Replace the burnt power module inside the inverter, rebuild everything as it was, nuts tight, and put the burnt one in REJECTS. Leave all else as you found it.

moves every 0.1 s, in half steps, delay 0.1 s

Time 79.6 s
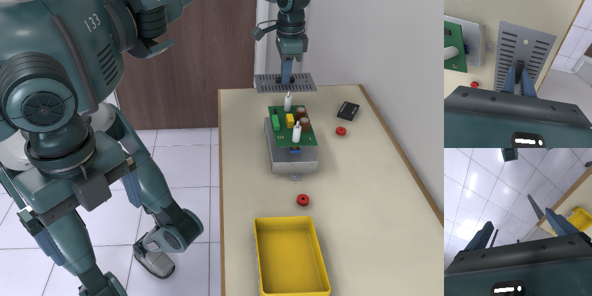C542 R455599319501600500567499574110e387553286 L538628452500600500498500600013e493569512

L498590499
L500558500
L500530500
hold
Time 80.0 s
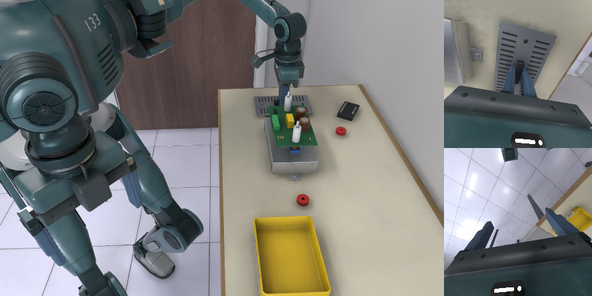C542 R455599319501600500567499574110e387553286 L538642452500600500498500600013e495569511

hold
hold
L500500500
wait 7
L500500500500500500515
hold
hold
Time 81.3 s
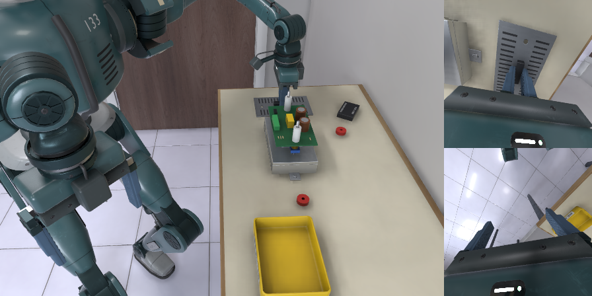C542 R455599319501600500567499574110e387553286 L538642452500600500498500600018e495569511

hold
L500496500
L500478500
L500452497
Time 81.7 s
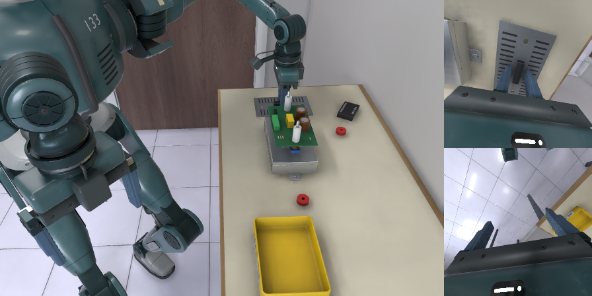C542 R455599319501600500567499574110e387553286 L538641452500600500498500600028e495569511

L498424490
L498402480
L497392456
L493398432
